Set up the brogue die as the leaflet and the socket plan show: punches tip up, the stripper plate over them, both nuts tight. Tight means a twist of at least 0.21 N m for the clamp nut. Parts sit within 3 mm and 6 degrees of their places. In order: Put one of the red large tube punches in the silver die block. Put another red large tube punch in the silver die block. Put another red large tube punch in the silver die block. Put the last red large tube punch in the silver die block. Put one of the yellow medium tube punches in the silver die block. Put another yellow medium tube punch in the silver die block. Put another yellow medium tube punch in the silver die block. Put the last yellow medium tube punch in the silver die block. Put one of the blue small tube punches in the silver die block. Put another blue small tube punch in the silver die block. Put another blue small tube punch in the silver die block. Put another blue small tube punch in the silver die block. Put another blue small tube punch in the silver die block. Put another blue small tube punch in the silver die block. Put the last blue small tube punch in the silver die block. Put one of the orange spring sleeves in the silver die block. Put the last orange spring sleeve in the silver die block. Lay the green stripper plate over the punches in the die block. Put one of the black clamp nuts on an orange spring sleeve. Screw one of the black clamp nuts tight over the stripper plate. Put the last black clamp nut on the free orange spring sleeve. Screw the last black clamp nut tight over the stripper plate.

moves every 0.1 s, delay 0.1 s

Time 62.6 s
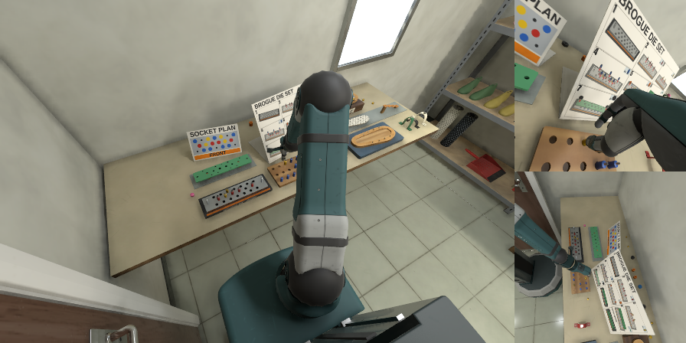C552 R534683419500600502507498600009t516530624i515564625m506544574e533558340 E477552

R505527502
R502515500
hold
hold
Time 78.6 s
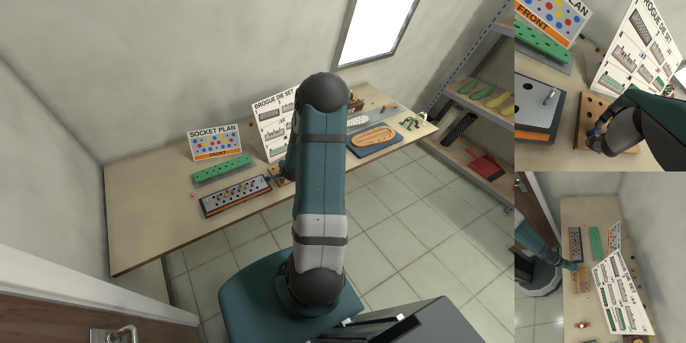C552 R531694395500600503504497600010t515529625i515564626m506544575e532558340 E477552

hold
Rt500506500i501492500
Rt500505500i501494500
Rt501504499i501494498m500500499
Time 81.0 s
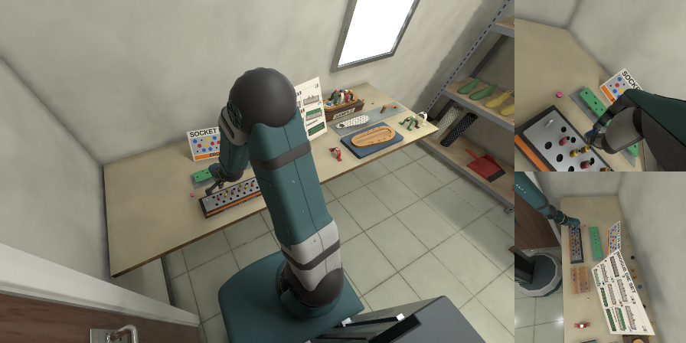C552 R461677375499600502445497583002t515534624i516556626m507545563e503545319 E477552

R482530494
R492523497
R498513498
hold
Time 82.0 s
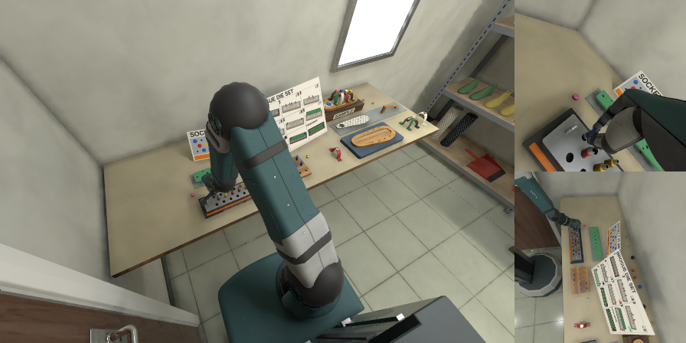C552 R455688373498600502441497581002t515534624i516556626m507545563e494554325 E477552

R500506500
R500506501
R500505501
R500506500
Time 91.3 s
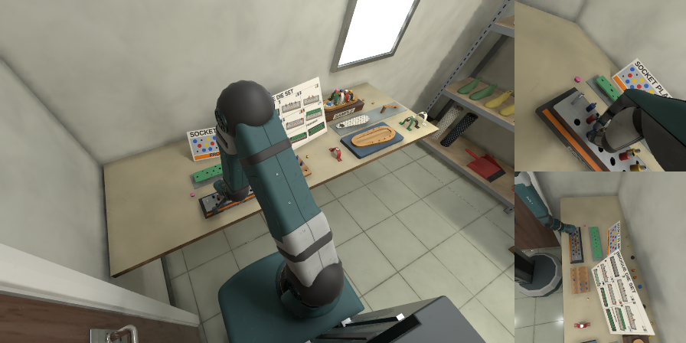C552 R466692367498600502446497584000t516537624i516556625m506545562e497555328 E477552

Rt500498500i500502500
Rt500496500i499504500
Rt500494500i499506500m500500502
Rt500494500i499506500m500499505
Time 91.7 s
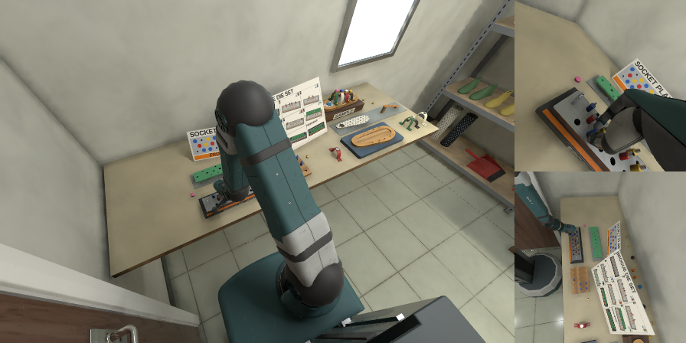C552 R466692367498600502446497584002t515535624i516559625m506545562e497555328 E477552

Rt500497500i500503500m500499508
Ri500501500m500499504
R500494500m500500502
R501480500m500500502
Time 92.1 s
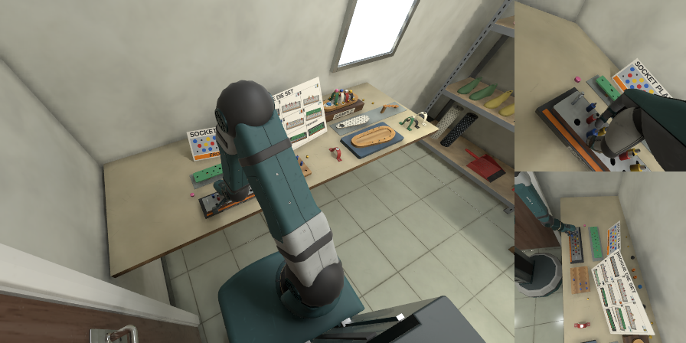C552 R466692367498600502446497584009t515530624i515564626m507544569e497554328 E477552

R509471504500502500500
R525472511500507500500m500500502
R539480518500511500500m500500502
R549491523500514500500m500500502
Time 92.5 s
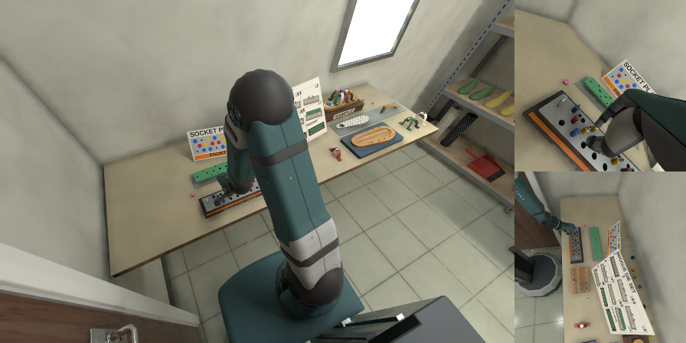C552 R473682370498600503451497587009t515530624i515564626m507543571e503547322 E477552

R554498525500515500500m500500502
R556500525500516500500m500500502
R557500526500516500500
R557500526500515499500
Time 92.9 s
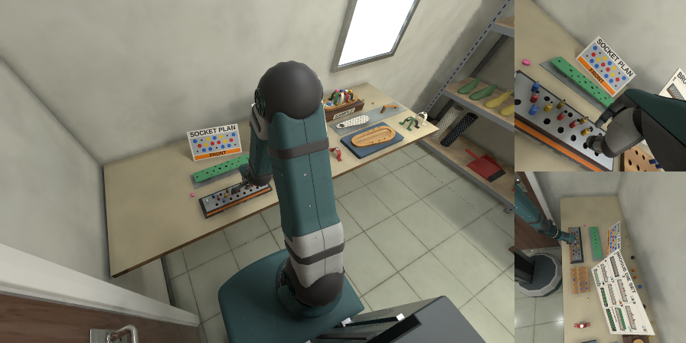C552 R491680378499600503468497595009t515530624i515564626m507543573e514545324 E477552

R557500526500515499500
R558500525500515499500
R558500525500515499500
R558501525500514499500
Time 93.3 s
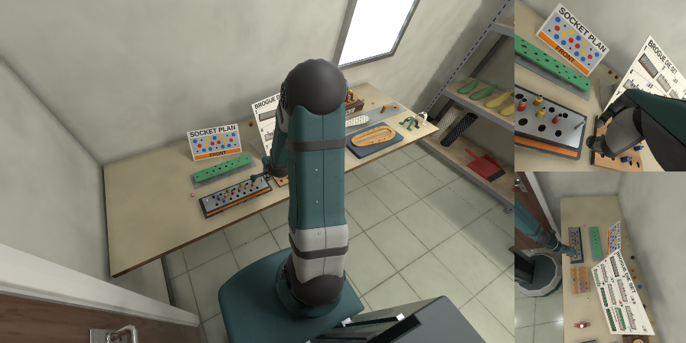C552 R516680389499600502492498600009t515530624i515564626m507543574e524546327 E477552

R558501526500514499500
R558501525500513499500
R552508522501511499500
R539523516501508499500
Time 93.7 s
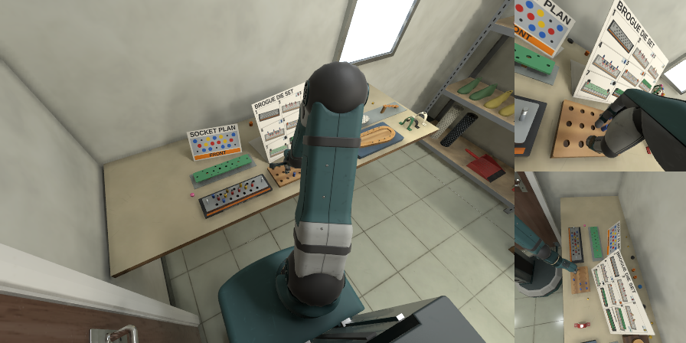C552 R538681399500600502511498599009t515530624i515564626m507543574e534549331 E477552

R524533509500505500500
R512532504
R504523501
hold
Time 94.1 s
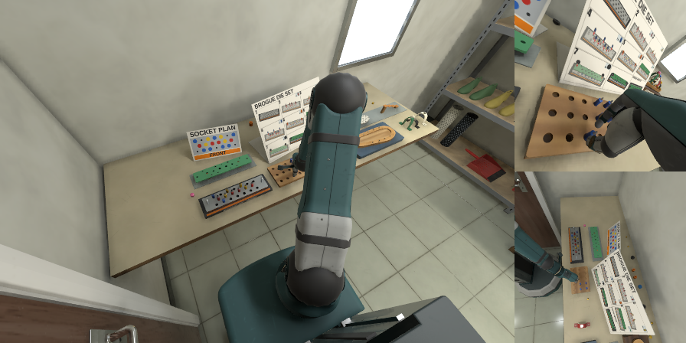C552 R546692402500600502517498599009t515530624i515564626m507543574e539558339 E477552

R501503500
R501500500
hold
Rt500504501i501495500
hold
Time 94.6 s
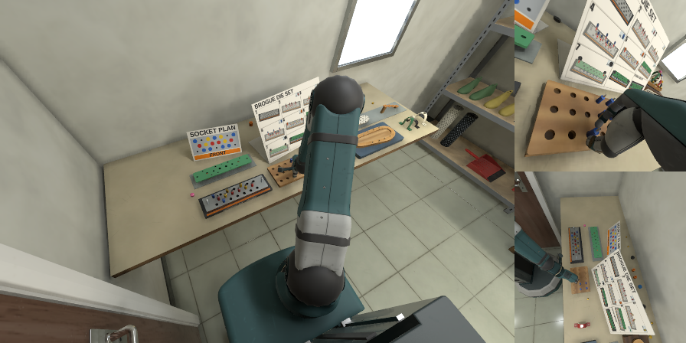C552 R546694402500600502517498599008t515530624i515564626m507543574e540560341 E477552

Rt500504500i501494500
Rt500506500i500494500
Rt500506500i500494500
Rt500503499i500497499
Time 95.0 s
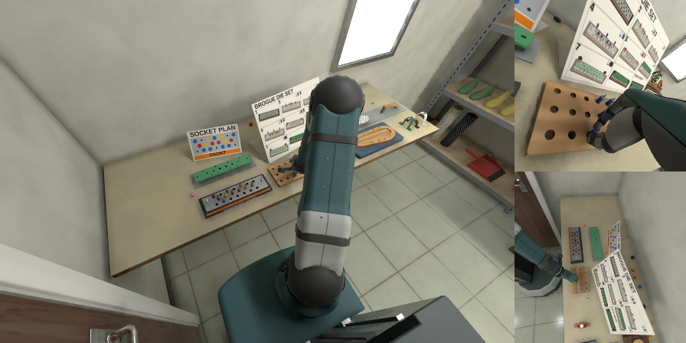C552 R546694402500600502517498599001t515534625i516558626m507543574e540560341 E477552

Rt500506497i501493497m500500498
Rt501508496i502491496m500500497
R500494500t501510497i502490497m500500497
R500481500m500500497
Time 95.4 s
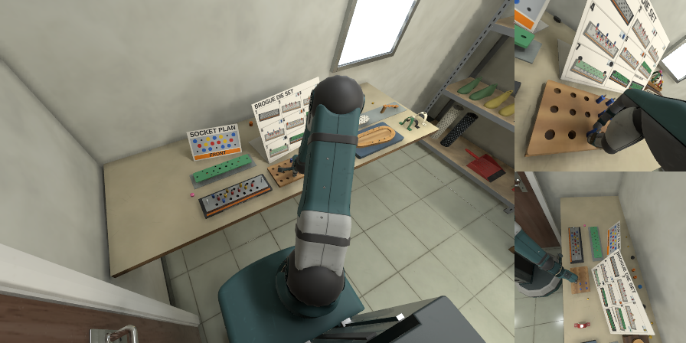C552 R546694402500600502517498599000t515535624i516557625m507543572e540560341 E477552

R497467499501499500500m500500497
R491457495500498500500m500500497
R479460490500495500500
R464474484500492500500m500500497
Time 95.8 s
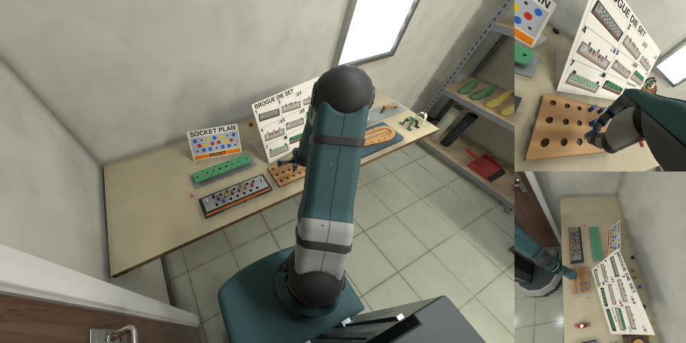C552 R544680401500600503515497599000t515535624i516557626m507544568e538551333 E477552

R453489479500489500500
R448497477499488500500m500500497
R447500477499487500500
R446500477500487501500m500501498
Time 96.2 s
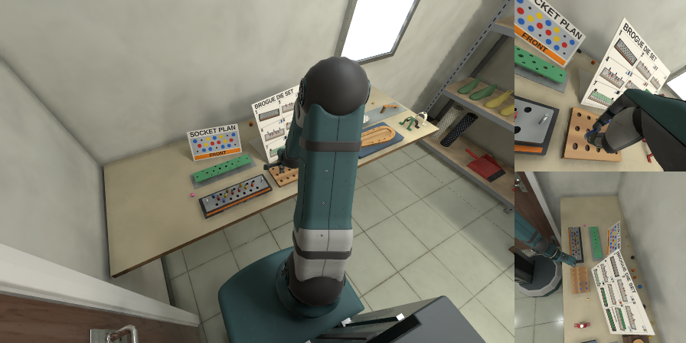C552 R525675393500600503499497600000t515535624i516557626m507544565e530544325 E477552

R445500477500487501500
R445500476500486501500
R445501476499485500500
R445501476499485500500
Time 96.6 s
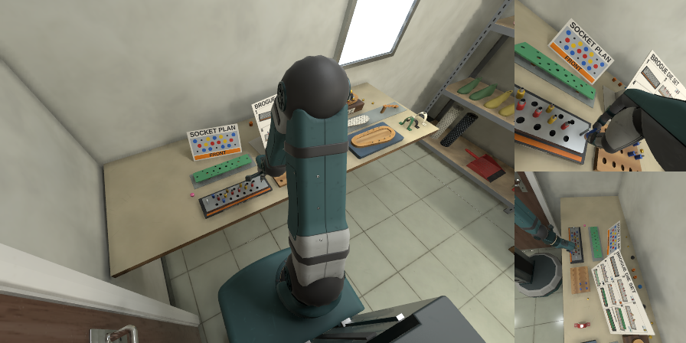C552 R504675384500600503480497598001t515535624i516557626m507545564e522543322 E477552

R445501476500485501500
R444501475500485501500
R449508477500486501500
R459520482499489501500
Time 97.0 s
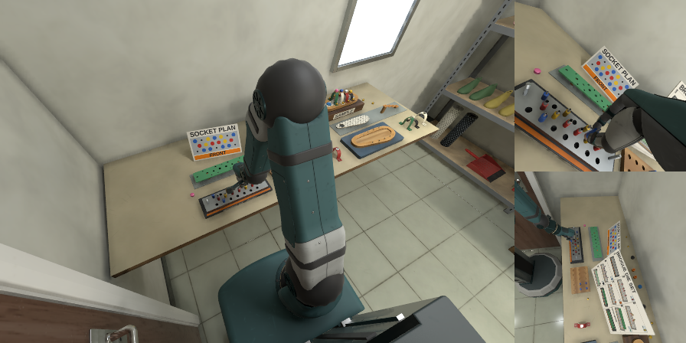C552 R483676375499600503460497591001t515535624i516557626m507545564e513542318 E477552

R471529488499493501500
R484529493
R493521496
R498510498
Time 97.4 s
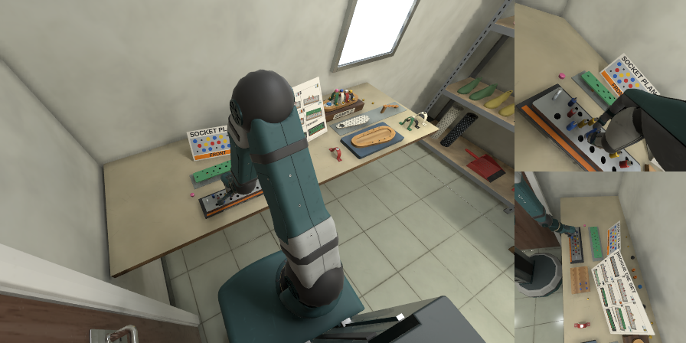C552 R474686370499600502452498588001t515535624i516557626m507545564e504549324 E477552

hold
hold
R500501500
R500502501
R500504502
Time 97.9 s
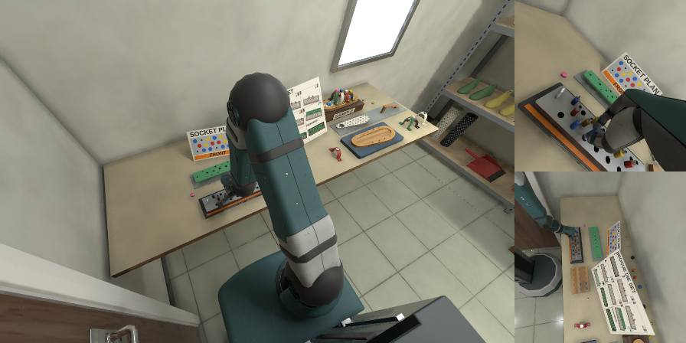C552 R474688370498600502452497588001t515535624i516557626m507545564e502551326 E477552

R500505501
R500506500
R500506500501499500500
R500506500
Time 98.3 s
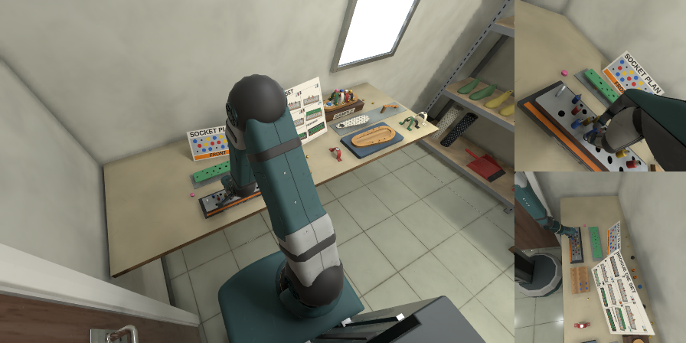C552 R474690371498600502452497588001t515535624i516557626m507545564e502552328 E477552

R500506500500500500500
R500506500
R500505499
hold
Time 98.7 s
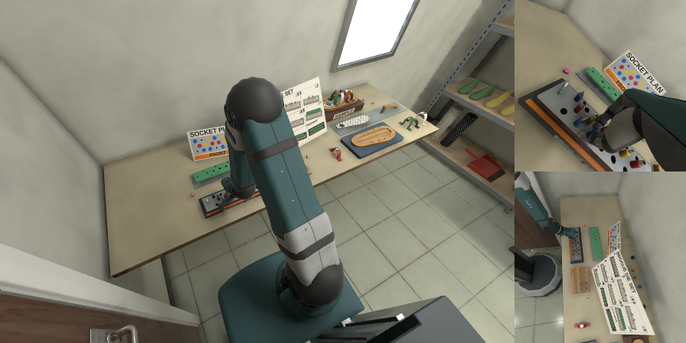C552 R473692371499600503452497588001t515535624i516557626m507545564e500555330 E477552

hold
hold
Rt501505499i500494498
Rt500501500i500499500
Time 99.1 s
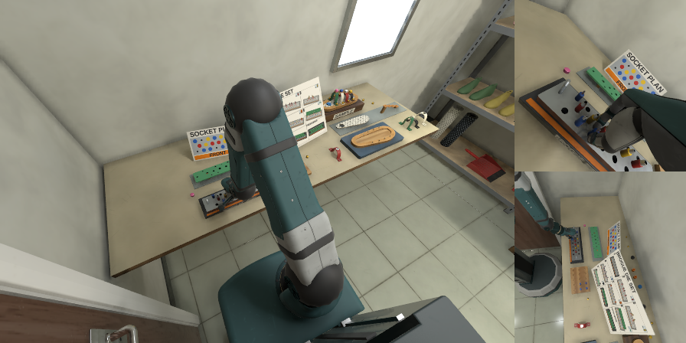C552 R473693371498600503452497588001t515535624i516557626m507545564e500555330 E477552

Rt500498500i500502500
Rt500497500i500504500
Rt500494499i499507499m500500502
Rm500499505
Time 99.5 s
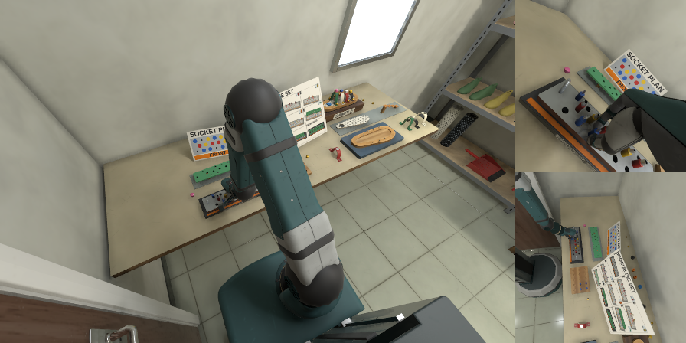C552 R473693371498600503452497588005t515532625i516560626m507545564e500555330 E477552

Rt500498500i499504500m500499504
Ri500501500m500498505
R500495500m500498504
R501481501i500499500
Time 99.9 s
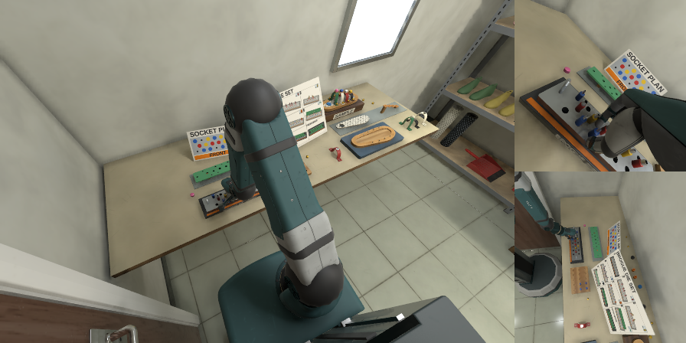C552 R473693371498600502452497588010t515529624i515565626m507543569e500555330 E477552

R507470504500502500500m499500502
R521469512500506500500t500501500m499501502
R535477521500510500500
R545489528500513500500
